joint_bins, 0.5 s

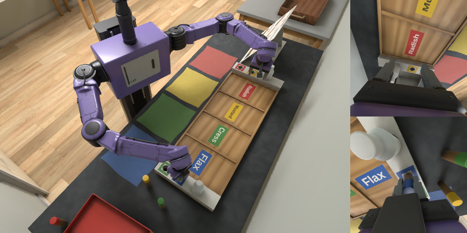R joints 84 21 95 65 -61 -110 74, 613 -116 889, 0 0 -100, 9 -100 0, 27. L joints 96 86 93 100 27 139 -107, 425 530 982, -11 23 -97, -90 -43 0, 68. Torso joints 708. Base. Camera 864 -283 1800, -47 30 -83, 56 83 -3

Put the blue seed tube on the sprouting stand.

128 128 128 128 128 129 128 135 128 128 128 128 128 128 128 183 128 128 128 128
